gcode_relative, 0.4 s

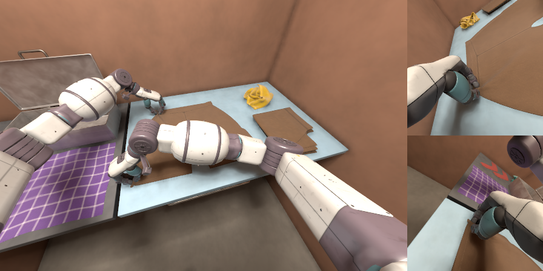R 427 301 869, 1 1 -100, -23 97 1, 1, tips 22 51 151, 30 71 153, 6 73 153. L 856 321 870, 1 0 -100, -47 88 0, 4, tips 22 -48 151, 30 -73 153, 6 -74 153. Base. Head 3 49. Camera 207 3 1407, 66 3 -75, 5 -100 0

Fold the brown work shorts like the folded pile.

T1 G91 G1 X0.1 Y0.1 Z0.7 A0.0 B0.0 C0.0 S16.7
T1 M100 (thumb) -0.7 -9.9 1.6
T1 M100 (index) -0.1 4.9 0.7
T1 M100 (middle) 0.0 3.3 1.0
T2 G91 G1 X-0.2 Y-0.3 Z1.0 A0.0 B0.0 C0.0 S16.9
T2 M100 (thumb) -0.3 7.4 0.9
T2 M100 (index) -0.1 -2.7 0.6
T2 M100 (middle) 0.2 -1.1 0.6
